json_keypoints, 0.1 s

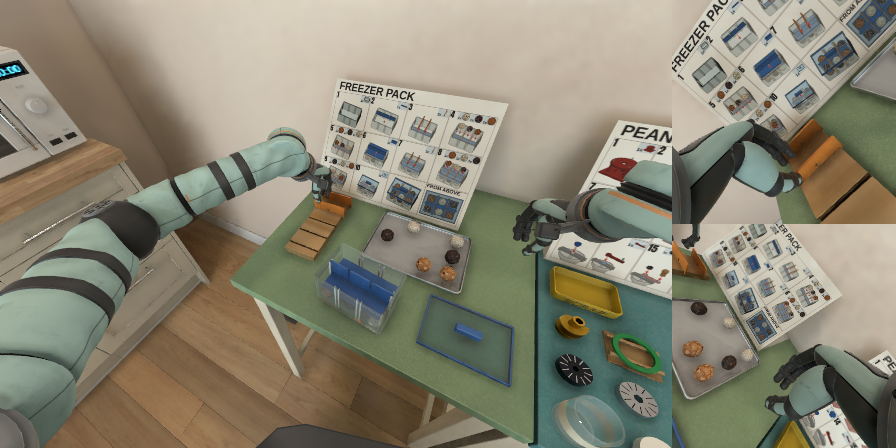R 482 -238 153, 0 0 -100, 100 0 0, 18, tips 13 24 105, 20 54 105, 6 55 106. L 651 162 64, 0 0 -100, -96 26 0, 18, tips 12 -24 105, 20 -55 105, 5 -54 105. Base. Camera 149 16 500, 67 15 -72, 19 -98 -3
{"right": {"points": [482.1, -237.9, 272.9, 463.4, -237.6, 152.8, 501.1, -237.5, 152.9], "thumb": [13.2, 24.3, 104.7], "index": [19.7, 54.3, 104.9], "middle": [5.9, 54.8, 105.5]}, "left": {"points": [650.9, 161.4, 184.3, 632.4, 166.6, 64.3, 668.8, 156.6, 64.2], "thumb": [12.2, -24.1, 104.5], "index": [20.0, -54.6, 105.1], "middle": [5.1, -54.1, 105.0]}, "base": [0.0, 0.0, 0.000]}

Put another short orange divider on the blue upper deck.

{"right": {"points": [482.1, -238.2, 272.8, 463.4, -237.8, 152.7, 501.2, -237.7, 152.8], "thumb": [13.2, 24.4, 104.7]}, "left": {"points": [650.6, 161.3, 179.9, 632.5, 166.5, 60.0, 668.2, 156.8, 59.9], "thumb": [12.7, -26.0, 104.5], "index": [20.0, -53.7, 105.1], "middle": [5.1, -53.1, 105.0]}}
